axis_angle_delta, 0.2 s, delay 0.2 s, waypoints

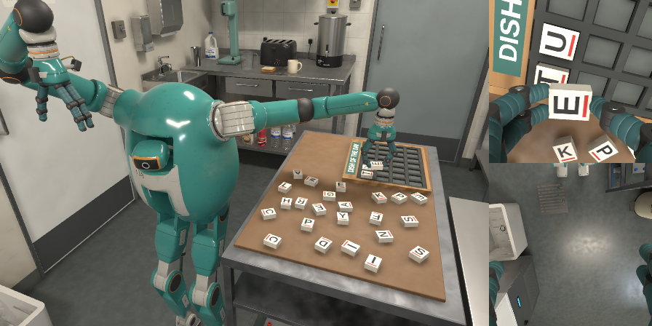R 370 -40 387, 0 0 -100, 0 100 0, 126, tips 0 -75 146, 12 74 147, -12 74 147. L -286 656 89, 2 0 -100, -26 97 0, 36, tips 0 26 145, 12 -27 147, -12 -27 147. Base. Camera 903 702 679, -80 -38 -47, -42 91 -2

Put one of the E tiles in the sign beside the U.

right position: 0.0 0.0 -0.1; rotation: -0.99 -0.14 -0.06 0.2
left position: -8.4 -3.1 -1.3; rotation: 0.00 0.01 -1.00 9.5; gripper: 2.0; thumb: 0.0 -0.6 -0.1; index: 0.0 0.5 -0.1; middle: 0.0 0.5 -0.1
base: 0.1 0.0 0.0
